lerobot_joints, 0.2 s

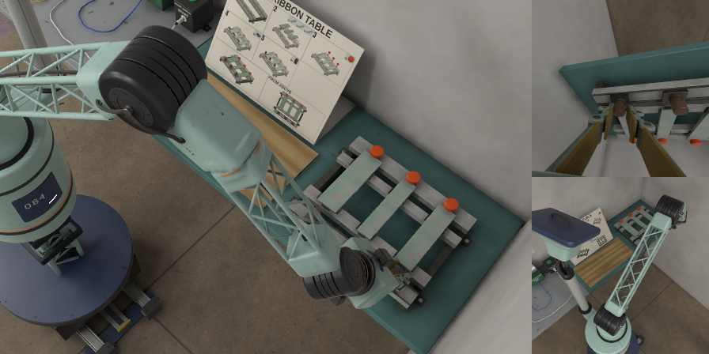R joints -13 52 88 67 37 -114, 952 409 89, 20 62 -76, -95 31 0, 30. Torso joints 165. Base. Camera 1019 -206 1349, -31 41 -86, 75 66 5
{"j1.pos": -13.2, "j2.pos": 51.9, "j3.pos": 88.1, "j4.pos": 67.5, "j5.pos": 36.7, "j6.pos": -113.9, "grip.pos": 17, "t1.pos": 164.8, "forward.pos": 0.0, "left.pos": 0.0, "turn_left.pos": 0.0}

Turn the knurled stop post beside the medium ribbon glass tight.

{"j1.pos": -11.8, "j2.pos": 51.0, "j3.pos": 90.4, "j4.pos": 68.5, "j5.pos": 37.3, "j6.pos": -116.5, "grip.pos": 16, "t1.pos": 164.8, "forward.pos": -0.1, "left.pos": 0.0, "turn_left.pos": 0.0}
